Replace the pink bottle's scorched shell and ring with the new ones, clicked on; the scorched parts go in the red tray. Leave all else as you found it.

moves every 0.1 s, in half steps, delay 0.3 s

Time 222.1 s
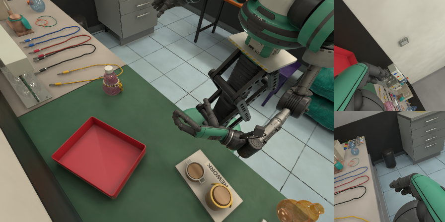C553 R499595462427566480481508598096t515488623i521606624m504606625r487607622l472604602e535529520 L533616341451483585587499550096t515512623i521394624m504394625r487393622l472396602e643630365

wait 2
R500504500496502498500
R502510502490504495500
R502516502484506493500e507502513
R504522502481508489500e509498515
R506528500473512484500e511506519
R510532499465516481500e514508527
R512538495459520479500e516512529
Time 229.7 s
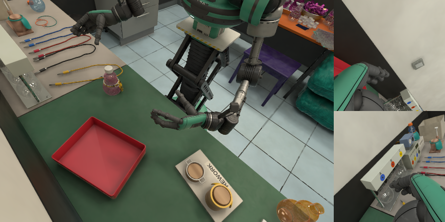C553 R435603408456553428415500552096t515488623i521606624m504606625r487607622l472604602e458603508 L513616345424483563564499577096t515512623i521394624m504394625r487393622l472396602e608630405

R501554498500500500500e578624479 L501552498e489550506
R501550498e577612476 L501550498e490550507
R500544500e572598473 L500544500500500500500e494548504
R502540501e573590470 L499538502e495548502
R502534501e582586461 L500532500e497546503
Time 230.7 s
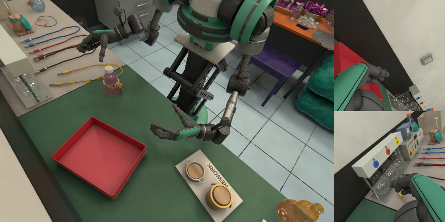C553 R435622408456554428414500552096t515488623i521606624m504606625r487607622l472604602e493650495 L513635344424483563564499577096t515512623i521394624m504394625r487393622l472396602e604651407

hold
E505500
E526501
E558502
E590503
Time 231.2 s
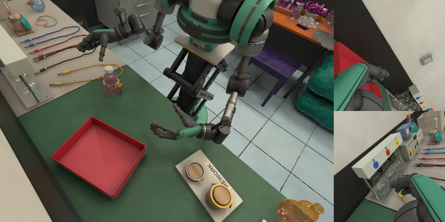C553 R435622408456553428415500552096t515488623i521606624m504606625r487607622l472604602e497651493 L513634345424483563564499577096t515512623i521394624m504394625r487393622l472396602e604651407

E610504
E612504
E595504
E562502
hold
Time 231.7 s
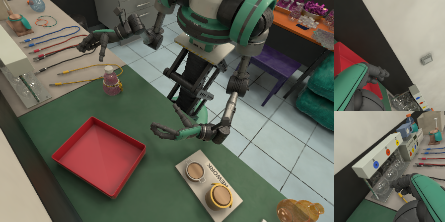C553 R435622408456553428415500552096t515488623i521606624m504606625r487607622l472604602e497651493 L513634345424483563564499577096t515512623i521394624m504394625r487393622l472396602e604651407

hold
hold
hold
hold
hold
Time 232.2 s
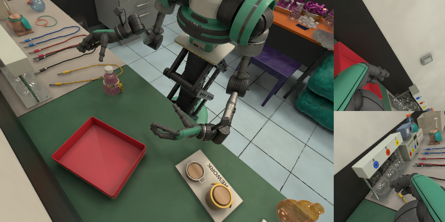C553 R435622408456553428415500552096t515488623i521606624m504606625r487607622l472604602e497651493 L513634345424483563564499577096t515512623i521394624m504394625r487393622l472396602e604651407

hold
Li499500500m500505500r500501500
Li497500500m500529496r500518501l500505503
Li496500500m501553477r501547490l503533506
Li495500500m502551460r502562461l507560489
Lm502529456r502543450l507556460
Lm501510473r501516459l502528455
Ll500503472
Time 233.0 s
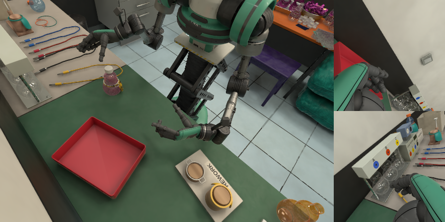C553 R435622408456553428415500552096t515488623i521606624m504606625r487607622l472604602e497651493 L513634345424483563564499577081t515512623i518395624m505438611r488430617l474419609e604651407

Lm500501497r501500494l500499493
Lr501500498l501500498
Ll501500498
Lr500500499
Ll500500498
hold
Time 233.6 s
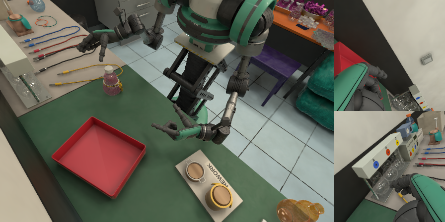C553 R435622408456553428415500552096t515488623i521606624m504606625r487607622l472604602e497651493 L513634345424483563564499577072t515512623i515395624m506457575r490460567l479461563e604651407

hold
R508498507498500501500 L492498506496502497500t500496501i500510502
R520498512496502502500e499502519 L483496516493502495500t500490502i500516502
R535506522496504502500e496502539 L475494525488504490500t500489501i500516501
R549516533495506503500e514504552 L468492533484506488500t500487500i500511500
R559540539493508504500e546506570 L455490544480508483500t500490500i500511500
R563562541489510506500e569502583 L446488551476508481500t500489500i500511500
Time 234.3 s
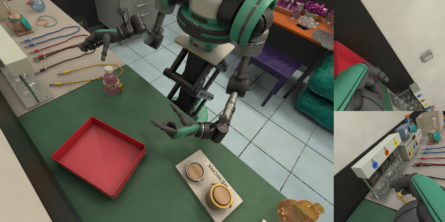C553 R438622410455552427415500553096t515488623i521606624m504606625r487607622l472604602e497652495 L511634347425487564565500576058t515505625i515408626m506457575r490460566l478461560e604651407

R562576540489510506500 L441486556473508478500t500488500i500511500
R559582539491508505500 L438486558473508478500t500490500i500512500
R556584538491508505500 L436488559473510478500t500490500i500513500
R554582537491510505500e533478566 L436488559473510478500t500491500i501513500
R548572531491508505500e523480547 L439486560473508478500t500490500
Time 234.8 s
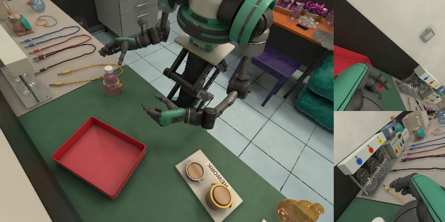C553 R454635421447544428420501560096t515488623i521606624m504606625r487607622l472604602e509652514 L497632360430513570571504570031t515487625i515425626m506457575r490460566l478461560e604650403

R538560525493506504500e517486532 L439486560472508477500t500489500i501507500
R525542518494504501500e512490518 L436488559473508476500t500488500i500504500
R515524510 L436488559474510477500t500496499i500506499
R506510503500502500500 L436488559473510478500t501484494i502517493m500500498r500500498l501500498
L435488562473510478500t500496500i500499500m500499500r499500500l500500499
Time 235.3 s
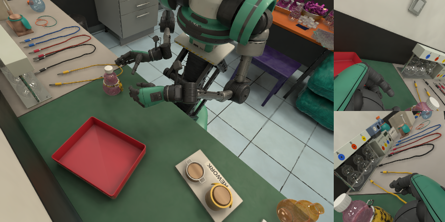C553 R466654429440536429424502565096t515488623i521606624m504606625r487607622l472604602e517647530 L481630376443545568578505562008t515472625i516441626m506457574r490460566l478461560e598647394

R500500500 L437486561473508478500t501493498i501504498m500500499r500500499l500500499e428460466
L439488560475508479500t501493498i501505498m500500497r500500497l501500497e433446454
L449490550477508483500t499502501i499495501m500500501r500500501l500500501e443444456
L462494538484506486500t499501501i499498501m500500501r500500501l500500501e453450466
L472494528488504490500m500500499r500499499l500499499e463462477
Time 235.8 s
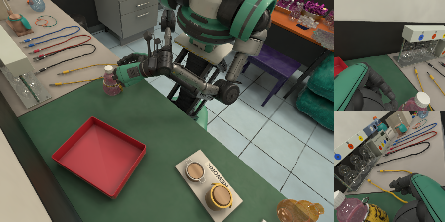C553 R467656430439536429425503566096t515488623i521606624m504606625r487607622l472604602e519646531 L464628392460571558584503554000t516461623i517449623m506456573r490460565l478461559e580640385

L479496520492502493500t500502501i500497501m500500501r500500501l500500501e472472485
L490498510495502496500t500502501i499496501
hold
hold
R499500498 L496500509e497496499
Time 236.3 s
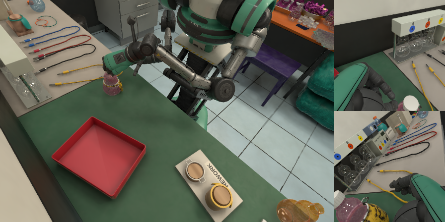C553 R467656430439536429425503566096t515488623i521606624m504606625r487607622l472604602e519646531 L456627400471582550587500550000t515463624i516445625m506456573r490460565l478461559e568628377

R498504496 L488502520e493490495
R494508492 L479506536e483486498
R489510488 L472512546e478494509
R486514482 L478522539e484504517
R485518481 L488532524e497510515
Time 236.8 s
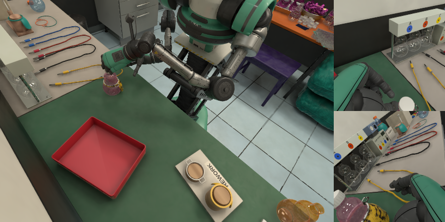C553 R467657429439536429425503566096t515488623i521606624m504606625r487607622l472604602e519646530 L454628403472582550587500549000t515464624i516443625m506456575r490460566l478461560e566626377

R484516479 L496530509
R482516478499502498500 L499524503
R481514476 L500520500
R482510478 L502520499
R483504482 L502520499
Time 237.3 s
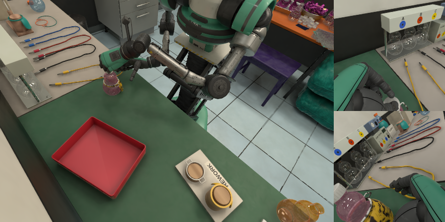C553 R463661424439536429425503566096t515488623i521606624m504606625r487607622l472604602e517648526 L450634410472582550587500549000t515464624i516443625m506456575r490460566l478461560e563627379

R487504484 L502522499
R490502490 L502530499
R492502493 L502534499t498501500
L500536500t497501500
hold
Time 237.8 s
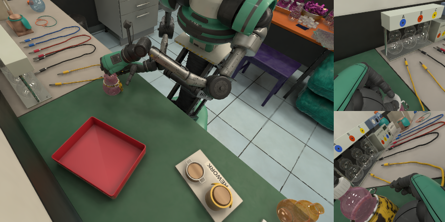C553 R459663419439536430425503567096t515488623i521606624m504606625r487607622l472604602e516650520 L450637410470581550587502549000t517463624i516442625m506456575r490460566l478461560e565628380

Lt496501500
Lt495501500
hold
Lt496501500i499501500
R495502498 Lt498496499i500505499m500500499r500500499l501500499
R492502498 Lt499492498i501509497m500500497r500500497l501500497
Lt499490497i501510496
Lt498492498i501509497m500500497r500500497l501500497
Lt497496499i500506498m500500497r500500497l501499497
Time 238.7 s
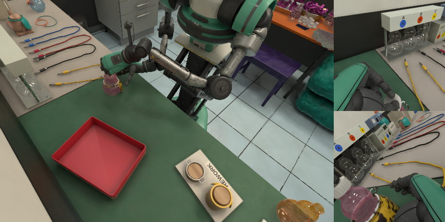C553 R458663419439536430425503567096t515488623i521606624m504606625r487607622l472604602e516651519 L450637410469581550587503549000t517464624i517443625m506456574r490460566l479461559e565629380

Lt497497499i500505499m500500497r500500497
Lt497498499i500504499m500500497r500500497l500500498
R495502496 Lt497499499i500503499m500500497r500500497l500500498
R491502491 Lt497500500i500501500m500500497r500499498
R484502483 Lt497500500l500499499
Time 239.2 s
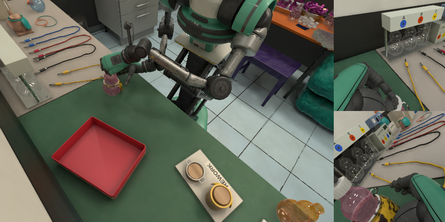C553 R458663419439536430425504567096t515488623i521606624m504606625r487607622l472604602e515651519 L450637409469581550587503549000t519458623i517448624m506456569r490460561l479460555e565629380

R481504476500498500500 L504532503t497498500i500502500r499498499
R479504473 Lm500499499l500499499
R478502475e483506477 Lt497499500
R481500481 Lt497500500i499501500
R484502486 Lt497501500i499500500m500501501r500500501l500500501
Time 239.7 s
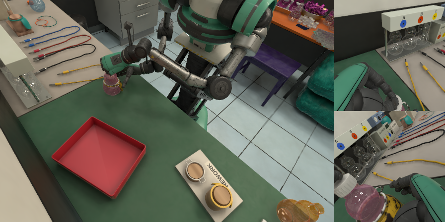C553 R455664415439535429425503566096t515488623i521606624m504606625r487607622l472604602e514652516 L450637409469581550587503550000t519458623i518447624m506456566r490459558l479460553e565629380

R489500488 Lt497502500i499499500m500501502r500500502l500501502
R494500494 Lt497503501i499498501m500501503r500501503l501501503
Lm500500503r500501503l501501503
Lt497500501i499501500
Lt497501500l500499500
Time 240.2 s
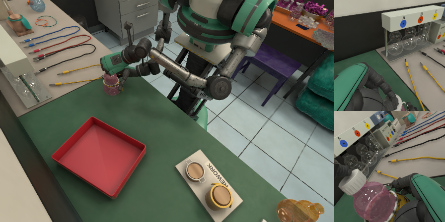C553 R451664410439536429425504566096t515488623i521606624m504606625r487607622l472604602e512653511 L450637409469581550587503550000t519458623i517447624m506456567r490458559l478460554e565629380

Rt500505501i500494501m500494500r500494500l500496502 Lt497502500i499499500
Rt500511501i500489501m500489500r500489500l500492504 Li499499500
Rt500511501i500488501m500488500r500488500 Lt497503501m500500501r500500501l501501501
Rt500513500i501487500m500488500r500488500l500495502 Lt497501501i499501500
Rt500500501i501487500m500488500r500501500l501494503 Lt497497499i500504499m500500499r500499499l500500499
Rt500503500i501499500m500499500r500499500l501493503 Lm500500497r500500497l500500498
Rt500521501i501496501m500497500r500497500 Lt497498499i500503499r500500497
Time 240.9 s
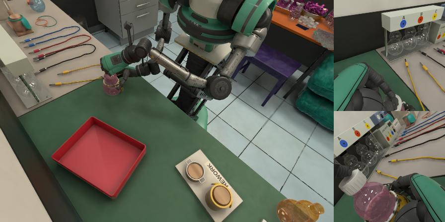C553 R451664411439535429425504566084t515497624i520596625m504596625r487597622l472598606e512653511 L450637409469581550587503549000t518459623i517446624m506456569r490459562l479460555e565629380

Rt501540497i500488501m500493499r500495501l500496501 Lt498499500m500500497r500499498l500499498
Rt502550493i500477500m500487499r501492501l500498501 Lt497499500i499502500
Rt502547493i500481500m500486499 Li500502500m500500499
Rt501547491i500481498m500483498l500492502
Ri500482498l500496501 Lt497501500i499500500m500500501l501500501
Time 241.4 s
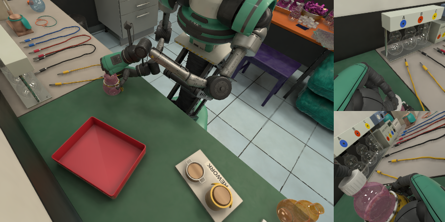C553 R451664411439535429425504566075t516501624i520589625m504593625r487597621l473593608e512653511 L450637409469581550587503549000t518459623i517446624m506456567r490459559l478460554e565629380

Rl501492502 Lt497502500i499499500m500500502r500500501
R496500500500500500500l501491503 Lm500500503r500501502l501501502
Lt497503501i499498501m500500503r500501502l500501502
Rt500545492m500514500r500509499l499509496 Lt497499500i500502500
Rm500518499r500512498l501506497 Lt497496499i500505498m500500498r500499499l500500499
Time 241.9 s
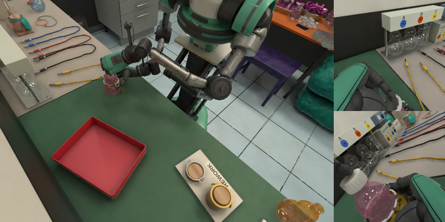C553 R452664410439536429425503566070t516504624i520585626m504592625r487598622l472593608e512653510 L450637409469581550587503549000t518459623i517447624m506456567r490458559l479459554e565629380

Ri500482499m501518498r500513497l503506496 Lt497497499i500504498m500500497r500499497l501499498
Rt500539492i500478498m500514497r500509498l501506496 Lt497499500i499502499m500500497
Ri500476498m500504500r500503500l497508495 Ll500499499
Rm500499501r500498502l496506497 Lt497497499i500505499m500500499l500500499
Rt501539492m500496501l497502499 Lm500500498r500499499l500500499
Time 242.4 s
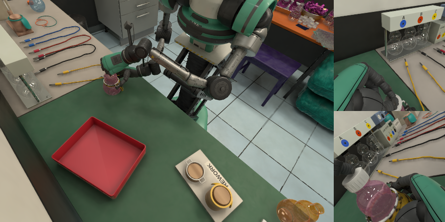C553 R452664410440535429425503566075t516509625i520589625m504608625r487609620l473599605e512653510 L450637410469581550587503549000t519458623i517446624m506456567r490458560l479460554e565629380

Lt497498499i500504499
Lt497500500i499502499m500500499
Lt497501501i499501500m500500501r500501501l500500501
Li499500500m500500503r500501502
Ll501501502
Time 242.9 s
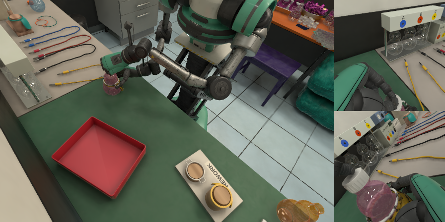C553 R452663410440535428425504566077t516508625i520589625m504610624r487610621l470606601e512653510 L450637410469581550587503549000t518458623i517446624m507456565r490457558l478459552e565629380

Lt497503500i499500500m500500503r500501502l501501502
R491502505 Lt497504501i499499501m500500503r500501502l501501502
R495496503 Lr500501502l500500502
R494492501 Lm500500502r500500502l500500502
R496486500e486500499
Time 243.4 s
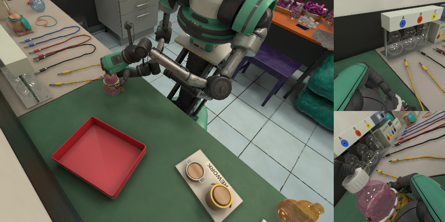C553 R452663410440535428425504565077t516508625i520589625m504610624r487610621l470606601e512653510 L450637410469581550587503549000t518458623i517446624m507456568r490459560l479460555e565629380

R497482499e482500500 Lt497504501m500500502r500500501
R497478499 Li499497501r500500501l500500501
R498472501
R498468501r500499500e486498499 Lr500500501
R500480500t505530493i500476498e481498499
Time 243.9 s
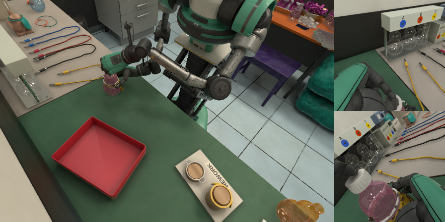C553 R452662409440536429425504566075t512510625i518591625m504610624r487610621l470606601e510653510 L450637410469581550587502549000t518459623i517447624m507456571r491459563l479460557e565629380

R499482498t505528494i499474498 Lm500500501
R499486498t507527494i499474498
R499490498t510527494r499496501l501500500 Ll500500501
Rt512528494r499494501l501499501 Lr500500501
R498502501t507528494i498472498r499494501
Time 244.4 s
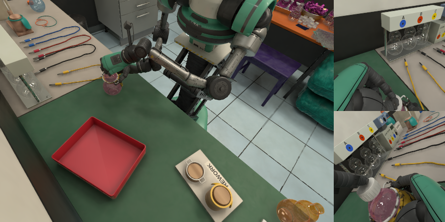C553 R452657409439536429425503566068t508517623i521591625m504610624r487611620l470607600e508653509 L450637410469581550587502549000t519459623i517448624m507456572r491459564l479460558e565629380

hold
Rt502518497i499483500r502500501
Rr503499501l499501499
R497498499
R497492499r502499500
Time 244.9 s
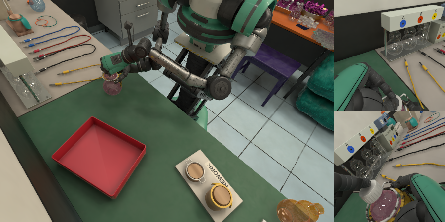C553 R452655409439535429425503566069t513516624i520590624m504610624r485608621l471606601e508653509 L450637410469581550587503549000t519459623i517447624m506456573r491459565l478460559e565629380

R497484499r501500500
R497476499t503511499i500490500l500499501
R498468501
R500464500r499500500
R500468500t501511499r498500500
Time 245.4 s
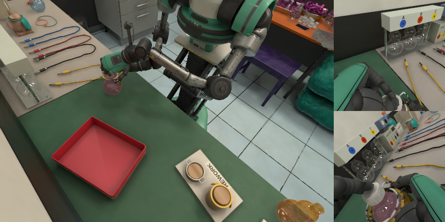C553 R452653409439535429425503566070t512516624i521590624m504610624r487610621l470607600e508653509 L450637410469581550587503549000t519459623i517447624m506456573r491459565l478460559e565629380

R500478500l500501499
R500486500t500506499i500493500
hold
Rr501500500
hold
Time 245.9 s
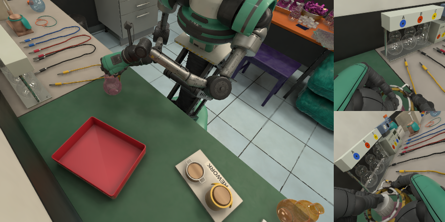C553 R453645410439535429425503566070t513515624i522591624m504610624r486610621l470606601e508653507 L450637410469581550587502549000t519459623i517447624m506456573r491459565l478460559e565629380

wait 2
L500508500501500497500
L501486502500500500500
L498476501
L500468500t498503500i499498500m500500502r500501501l501501501
L504462498t499502500
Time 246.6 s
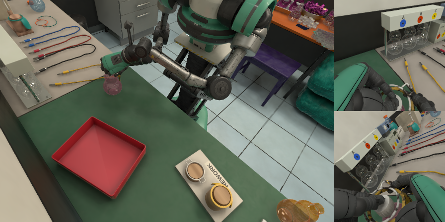C553 R453644410439535429425503566071t512515623i522590624m504610624r487610621l470607600e508653507 L450637410470581550587502549000t518460624i517446625m506456573r491459565l478460559e565629380

L504464495
L502480495i500499500
L501494497
hold
Lt500502500i500498500
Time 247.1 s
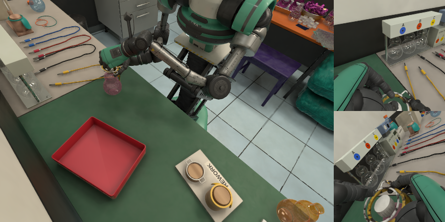C553 R453644410439535429425503566071t512515623i522590624m504610624r487610621l470607600e508653507 L451628409469581550587503549000t515464624i516443625m507456574r491460566l479461560e563627379

L504498495500498500500t500508500i499492500
R500498500 L509494486500496500500t500513500i499487500e512494484
R500492500 L520488469501490502500t500516500i499484500e522492477
R500482500 L531482452501484502500t500517500i500483500
R504468503 L548480436502478504500t500518500i500483500
R509454509e486498494 L561480427502472504500t500518500i500483500
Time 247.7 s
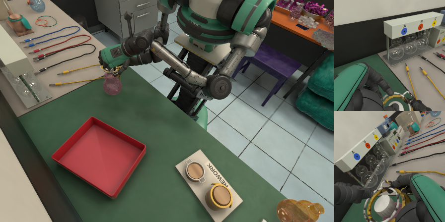C553 R453644410439535429425503566071t512515623i522590624m504610624r487610621l470607600e508653507 L452628408469581550586503551010t515471624i515435625m507456575r491460566l479461560e564626377

R529454530e491496516 L572482423502470504500t500518500i500483500
R550468552500498500500e508494545 L578486425500470504500t500514500i500487500
R549460537500488500500e508496536 L581490427500470504500t500508500
R532434497503478501500e493500495 L582490429502470504500
R510424454503472501500e477504453 L581494426502472504500
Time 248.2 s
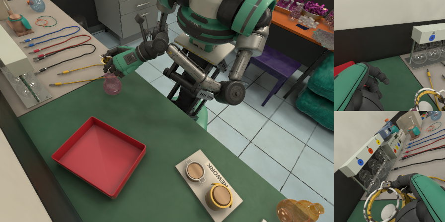C553 R455635413439535429425503566071t512515623i522590624m504610624r487610621l470607600e507653507 L464623390456579542573504568052t515499624i515407626m507456575r491460566l479461560e578627371

R495432426502468499500e456502430 L580496424502472504500
R489448411502468499500e449498425 L581500426502470504500
R485464404503468501500e433486429 L581504427501470502500
R485478399503468501500e433480438 L582506429501470502500
R484486397504468498500e448480441 L581510430502470504500
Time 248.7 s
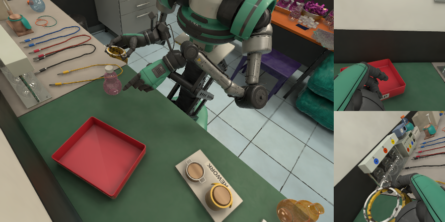C553 R462620409454537419413503550071t512515623i522590624m504610624r487610621l470607600e503653503 L486620370443576529552506585064t515507624i515400625m507456575r491460566l479461560e601628369

R486494397504470498500e463480443 L580516428502470504500
R485498395502470499500e449470450 L580520428502470504500
R485500395502470499500e442464454 L577524432500470504500
R483502396502470499500e454464452 L575526433500470504500
R483510396502468499500e468466452 L574530431502470504500
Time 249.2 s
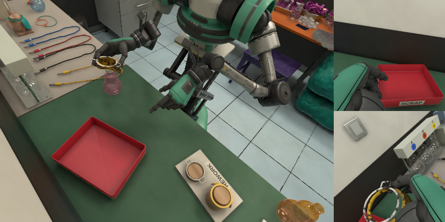C553 R460614381480539410403502523071t512515623i522590624m504610624r487610621l470607600e489648485 L507623350434574513526506597064t515507624i515400626m507456575r491460566l479461560e624624372

R483514396502468499500e456456455 L576532430502468504500
R482524398504468498500e453450459 L576532430502468504500
R482536401504468498500e467454459 L575532433502470504500
R482554410504466498500e480462463 L574532431500470504500
R486572422502466499500e485468467 L576532430500470504500
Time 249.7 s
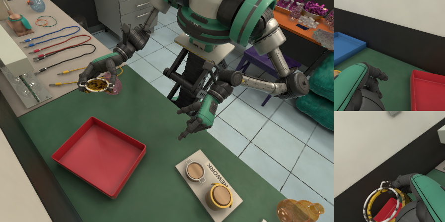C553 R458615352506541409400502494071t512515623i522590624m504610624r487610621l470607600e477638472 L528630330430571495497505600064t515507624i515400626m507456575r491460566l479461560e641619380

R488584439504470500500e488470473 L576530430502470504500
R488592452508476502500e491468471 L577530432502468504500
R490590464514482506500 L574530431500468504500
R493588474523486508500 L573532432501470502500
R497580481529492512500 L567528439501474502500e492514506
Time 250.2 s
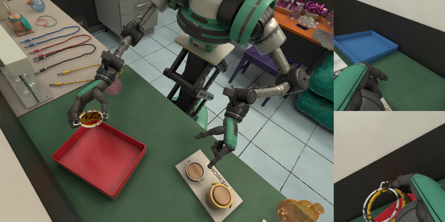C553 R456630330534544417407502464070t512515623i522590624m504610624r487610621l470607600e471628463 L549639311431569477470503595064t515507624i515400626m507456575r491460566l479461560e647622389

R498570488531498515500 L557522449501478502500e495510503
R501564493532500517500 L541516462499482503500e494508501
R502558495533500519500 L527510474499488503500
R503550496529500516500 L514506488500494500500
R504542495524500512500 L505500497500496500500
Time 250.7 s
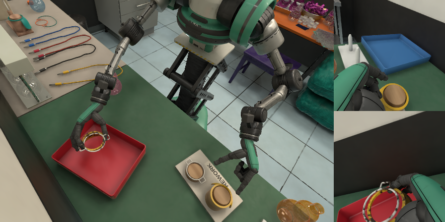C553 R455653323538563432411503454070t512515623i522590624m504610624r487610621l470607600e472620453 L568646294438568461447500585064t515507624i515400626m507456575r491460566l479461560e645626393

R503530496516500509500e522472468
R502518499511502508500e512478480 L500498500
R498508501506502503500
hold
hold
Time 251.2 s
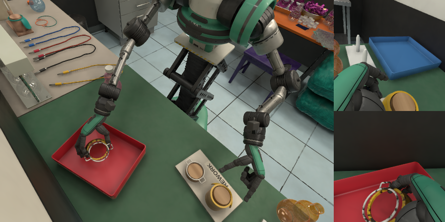C553 R456666323529581449411502454070t512515623i522590624m504610624r487610621l470607600e479612442 L572648290440567457442500581064t515507624i515400626m507456575r491460566l479461560e645627393

hold
hold
R499500503
R501500502
R503500501
hold
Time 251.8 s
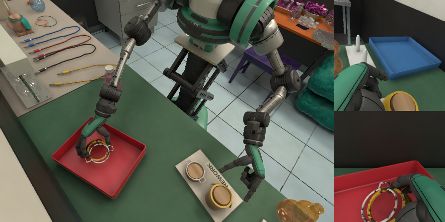C553 R455667323527583451411502454070t512515623i522590624m504610624r487610621l470607600e480611441 L572648290440567457442500581064t515507624i515400626m507456575r491460566l479461560e644627393

hold
R501498502i500494500l500499501 L496508497
Rt500503500i500497500 L491518491
Rt500499500i500501500l500500499 L484530486
Rl500501499 L480538483
